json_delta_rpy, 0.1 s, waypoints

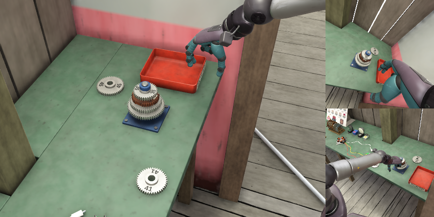R 578 14 204, 1 0 -100, 99 17 1, 69, tips 15 5 125, 24 89 125, 6 89 125, -10 40 67, -21 39 60. Camera 89 660 841, 51 -50 -70, -71 -70 -1

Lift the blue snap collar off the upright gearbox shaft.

{"arm": {"position": {"x": 7.3, "y": 7.9, "z": -0.6}, "rotation": {"roll": 0.1, "pitch": -0.4, "yaw": 0.8}, "grip": 0.73, "thumb": {"thumb_x": 0.1, "thumb_y": -0.9, "thumb_z": 0.0}, "index": {"index_x": 0.0, "index_y": 0.5, "index_z": 0.0}, "middle": {"middle_x": 0.1, "middle_y": -0.6, "middle_z": 0.0}, "ring": {"ring_x": -0.1, "ring_y": 0.0, "ring_z": -0.6}, "little": {"little_x": 0.1, "little_y": 0.0, "little_z": 0.2}}}
